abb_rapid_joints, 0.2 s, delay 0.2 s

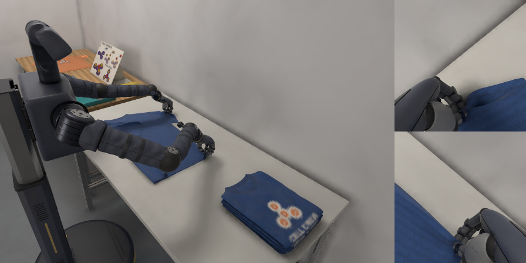R joints 63 31 -79 77 37 -52 51, 673 -143 31, 7 1 -100, 99 13 7, 0, tips 16 43 122, 20 58 125, 4 58 125, -12 53 122, -28 55 109. L joints 55 33 -50 50 44 -47 21, 727 368 15, 3 1 -100, -99 -13 -4, 0, tips 16 -45 121, 20 -60 125, 4 -59 125, -13 -55 122, -28 -57 109. Torso joints 701. Base. Camera -37 -1075 876, 49 70 -52, 83 -55 5
T_ROB_R: MoveAbsJ [62.6,30.9,-78.8,77.2,36.7,-51.9,51.2], vmax, fine, tool0;
T_ROB_R: g_MoveTo 0.0;
T_ROB_R: Set_thumb [16.0,43.2,121.8];
T_ROB_R: Set_index [20.0,58.5,125.0];
T_ROB_R: Set_middle [4.4,57.7,124.6];
T_ROB_R: Set_ring [-12.3,53.4,121.9];
T_ROB_R: Set_little [-27.7,55.0,109.3];
T_ROB_L: MoveAbsJ [54.6,33.4,-50.2,49.8,43.7,-46.9,20.6], vmax, fine, tool0;
T_ROB_L: g_MoveTo 0.0;
T_ROB_L: Set_thumb [15.8,-45.4,121.1];
T_ROB_L: Set_index [20.3,-59.7,124.7];
T_ROB_L: Set_middle [4.3,-58.6,124.5];
T_ROB_L: Set_ring [-12.6,-55.0,121.8];
T_ROB_L: Set_little [-28.0,-56.6,109.2];
Set_torso [701.4];
Set_base [0.0,0.0,0.0];

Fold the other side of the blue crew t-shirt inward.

T_ROB_R: MoveAbsJ [62.0,32.3,-78.2,80.3,33.8,-51.8,53.6], vmax, fine, tool0;
T_ROB_R: Set_thumb [19.3,67.7,109.1];
T_ROB_R: Set_index [19.8,40.5,117.7];
T_ROB_R: Set_middle [4.7,50.0,121.3];
T_ROB_R: Set_ring [-12.3,53.7,121.9];
T_ROB_R: Set_little [-27.7,54.9,109.3];
T_ROB_L: MoveAbsJ [53.3,37.8,-49.1,59.2,42.2,-50.7,24.5], vmax, fine, tool0;
T_ROB_L: Set_thumb [18.8,-68.4,109.0];
T_ROB_L: Set_index [19.8,-42.6,117.7];
T_ROB_L: Set_middle [4.7,-50.9,121.2];
T_ROB_L: Set_ring [-12.6,-54.9,121.8];
T_ROB_L: Set_little [-27.9,-56.5,109.2];
Set_base [0.1,0.0,0.0];
